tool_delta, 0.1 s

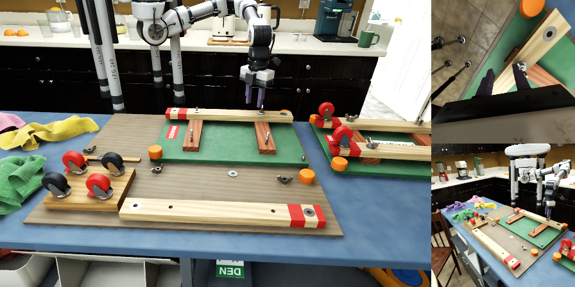R 146 366 864, 1 100 -1, 72 -1 -69, 40. Base. Camera 1263, 1 54 84, 100 -2 0

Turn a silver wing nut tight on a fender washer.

R509513500500501487501 B500500500
